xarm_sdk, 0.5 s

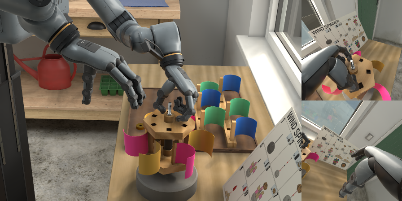R 466 -295 379, 22 1 -98, 97 6 22, 96, tips 17 -13 122, 29 106 123, 6 107 125, -18 107 121. L 516 -53 214, -18 -42 -89, -96 26 7, 24, tips 17 -18 107, 26 -74 109, 6 -44 74, -13 -40 67. Base. Camera 828 -1047 812, -31 83 -47, 93 36 2
right.set_servo_cartesian([465.6, -294.5, 378.8, 167.4, 0.1, 93.6])
right.set_gripper_position(850)
right.move_thumb(16.9, -12.8, 121.9)
right.move_index(29.1, 106.0, 123.5)
right.move_middle(5.6, 107.0, 124.6)
right.move_ring(-18.0, 106.8, 121.1)
left.set_servo_cartesian([515.6, -52.6, 213.9, 175.3, -26.6, -102.7])
left.set_gripper_position(215)
left.move_thumb(16.9, -18.0, 107.2)
left.move_index(26.5, -74.0, 108.7)
left.move_middle(5.6, -43.6, 74.5)
left.move_ring(-13.1, -40.1, 66.5)
base.move(0.0, 0.0, 0.0)

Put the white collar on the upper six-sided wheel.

right.set_servo_cartesian([465.4, -294.4, 378.7, 167.4, 0.1, 93.6])
right.move_thumb(16.8, -12.7, 121.9)
right.move_index(29.1, 105.9, 123.5)
left.set_servo_cartesian([515.8, -38.3, 239.8, 175.6, -25.6, -104.7])
left.set_gripper_position(191)
left.move_thumb(17.9, -20.0, 107.2)
left.move_index(26.5, -72.0, 108.7)
left.move_middle(5.6, -43.6, 74.6)
left.move_ring(-13.2, -40.1, 66.7)
base.move(-0.1, 0.1, 0.0)
